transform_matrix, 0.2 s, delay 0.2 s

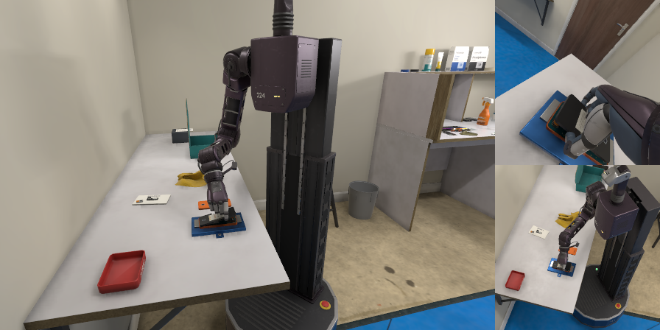R 296 -44 795, -9 8 -99, 64 77 0, 31, tips 12 11 95, 13 72 93, 6 38 53, -8 35 47, -19 35 43. Base. Camera 858 509 1257, -73 -59 -34, -63 78 -1
matrix: -0.760 0.643 -0.094 0.296 0.637 0.766 0.082 -0.044 0.125 0.003 -0.992 0.795; gripper: 0.031; thumb: 0.012 0.011 0.095; index: 0.013 0.072 0.093; middle: 0.006 0.038 0.053; ring: -0.008 0.035 0.047; little: -0.019 0.035 0.043
base: 0.000 0.000 0.000

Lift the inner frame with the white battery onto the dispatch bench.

matrix: -0.761 0.642 -0.094 0.296 0.637 0.766 0.082 -0.044 0.125 0.002 -0.992 0.809; gripper: 0.017; thumb: 0.014 0.031 0.091; index: 0.016 0.048 0.087; ring: -0.009 0.036 0.046; little: -0.018 0.035 0.043
